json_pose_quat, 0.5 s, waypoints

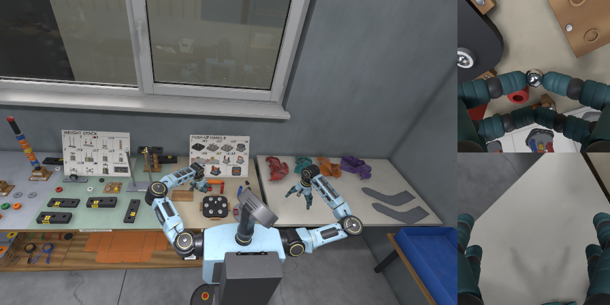R 378 -381 207, -1 0 -100, 65 76 -1, 112, tips 19 -66 131, 19 66 131, -19 66 131, -19 -66 131. L 579 173 59, 21 -14 -97, 56 83 0, 11, tips 19 14 108, 19 -13 109, -19 -5 107, -19 6 107. Base. Camera -457 186 1236, 76 -12 -64, -7 -99 10
{"right": {"position": [0.378, -0.381, 0.207], "rotation": [0.002, -0.344, -0.939, 0.002], "gripper": 0.112, "thumb": [0.019, -0.066, 0.131], "index": [0.019, 0.066, 0.131], "middle": [-0.019, 0.066, 0.131], "ring": [-0.019, -0.066, 0.131]}, "left": {"position": [0.579, 0.173, 0.059], "rotation": [0.119, 0.290, 0.949, -0.035], "gripper": 0.011, "thumb": [0.019, 0.014, 0.108], "index": [0.019, -0.013, 0.109], "middle": [-0.019, -0.005, 0.107], "ring": [-0.019, 0.006, 0.107]}, "base": [0.000, 0.000, 0.000]}

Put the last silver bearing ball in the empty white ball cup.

{"right": {"position": [0.378, -0.382, 0.207]}, "left": {"position": [0.510, 0.040, 0.069], "rotation": [0.112, 0.363, 0.924, -0.046], "gripper": 0.000, "thumb": [0.019, 0.010, 0.106], "index": [0.019, -0.007, 0.105], "middle": [-0.019, -0.001, 0.104], "ring": [-0.019, 0.003, 0.105]}}
